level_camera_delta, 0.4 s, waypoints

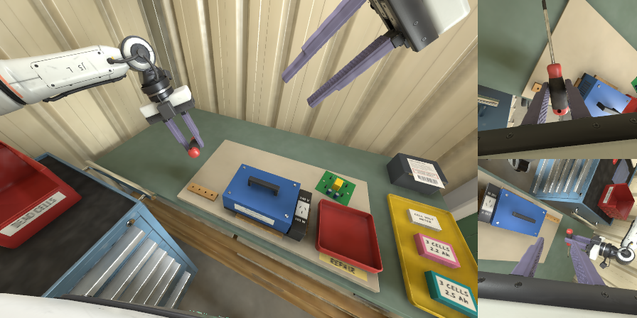R 108 104 277, -59 80 8, -79 -60 11, 55. L -143 331 392, 30 95 -4, 93 -28 23, 33. Base. Head 8 45. Camera 497, 0 71 71, 100 0 0

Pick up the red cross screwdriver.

R500500500 L552454459472448477467 B500500500
